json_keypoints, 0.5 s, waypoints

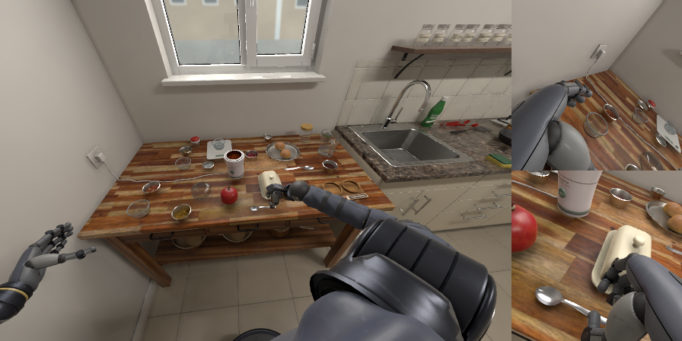R 486 -401 49, 17 30 -94, 88 -48 0, 14, tips 17 26 106, 17 68 108, 7 44 75, -10 40 66, -22 39 60. L 609 204 221, 38 -87 -32, -92 -40 1, 96, tips 15 23 117, 21 -117 117, 4 -117 118, -13 -118 115, -27 -112 97. Base. Head -37 41. Camera 118 -50 682, 60 -45 -66, -60 -80 0
{"right": {"points": [465.6, -437.2, 161.7, 470.9, -392.9, 49.0, 501.1, -409.4, 49.2], "thumb": [16.8, 26.4, 106.4], "index": [17.5, 67.8, 107.9], "middle": [6.5, 43.8, 74.7], "ring": [-9.9, 40.1, 66.2], "little": [-21.5, 38.7, 59.7]}, "left": {"points": [563.4, 308.3, 259.2, 555.4, 180.7, 221.5, 661.8, 227.0, 220.8], "thumb": [15.3, 23.1, 117.1], "index": [21.1, -116.8, 117.4], "middle": [3.7, -117.1, 118.5], "ring": [-12.8, -117.9, 114.9], "little": [-27.3, -111.6, 97.0]}, "base": [0.0, 0.0, 0.000], "head": [-0.640, 0.717]}

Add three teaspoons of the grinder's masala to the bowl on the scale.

{"right": {"points": [464.6, -437.3, 111.4, 469.3, -392.9, -1.4, 500.0, -409.4, -1.2], "thumb": [16.8, 25.6, 106.4], "index": [17.5, 68.0, 107.9], "middle": [6.5, 43.9, 74.8], "ring": [-10.0, 40.9, 66.1], "little": [-21.2, 38.8, 60.2]}, "left": {"points": [563.2, 308.3, 259.3, 555.2, 180.7, 221.6, 661.6, 227.0, 221.0], "thumb": [14.7, 23.3, 117.1], "index": [20.7, -117.5, 116.9], "middle": [3.8, -117.2, 118.4], "ring": [-12.7, -118.0, 114.9], "little": [-28.3, -114.0, 95.4]}}
